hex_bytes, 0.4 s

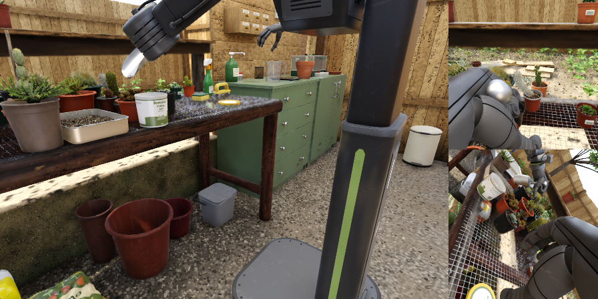R 202 -54 1224, -34 94 10, -84 -26 -47, 54, tips 13 12 105, 18 78 106, 3 79 105, -10 79 103, -23 78 90. L -255 -35 1037, 2 69 72, 95 21 -23, 5, tips 10 -17 104, 17 -34 53, 4 -35 54, -8 -30 49, -18 -32 48. Camera 1018, 0 34 94, 100 1 0

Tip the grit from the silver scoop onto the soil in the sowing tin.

80080080080080080054D8008008008008008008008008008008008008008008009AAB54A876B463FAA4F23800800800800800800800800800800800800800800800
